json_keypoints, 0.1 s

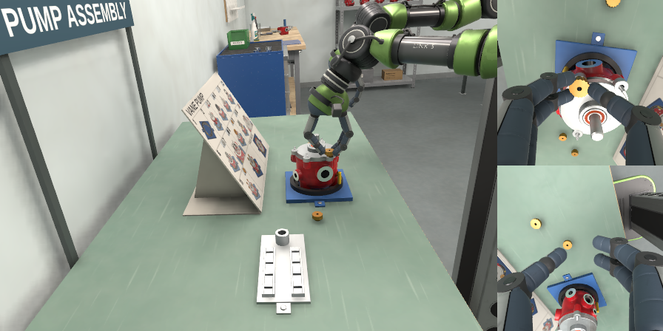R 295 -163 1011, 0 0 -100, -99 12 0, 30, tips 0 -24 146, 12 23 147, -12 23 146. L 323 131 977, -2 0 -100, 98 20 -2, 14, tips 0 17 144, 12 -14 145, -12 -14 146. Base. Camera 279 959 1319, 26 -87 -41, -97 -24 -9
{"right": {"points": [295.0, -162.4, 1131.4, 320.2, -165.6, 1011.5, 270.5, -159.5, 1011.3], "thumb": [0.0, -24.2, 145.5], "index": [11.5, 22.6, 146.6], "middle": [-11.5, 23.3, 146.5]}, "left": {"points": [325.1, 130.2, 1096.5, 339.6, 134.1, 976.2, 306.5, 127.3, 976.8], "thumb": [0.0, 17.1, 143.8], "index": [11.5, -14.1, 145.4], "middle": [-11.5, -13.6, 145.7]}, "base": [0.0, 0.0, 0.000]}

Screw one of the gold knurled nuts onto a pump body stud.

{"right": {"points": [294.9, -162.5, 1131.5, 320.0, -165.8, 1011.5, 270.4, -159.7, 1011.4], "thumb": [0.0, -24.4, 145.9], "index": [11.5, 22.5, 146.6], "middle": [-11.5, 23.2, 146.5]}, "left": {"points": [322.5, 130.9, 1097.2, 333.0, 130.4, 977.3, 312.6, 132.2, 977.2], "thumb": [0.0, 13.1, 142.8], "index": [11.5, -11.1, 144.4], "middle": [-11.5, -10.6, 144.7]}, "base": [0.1, 0.1, 0.000]}
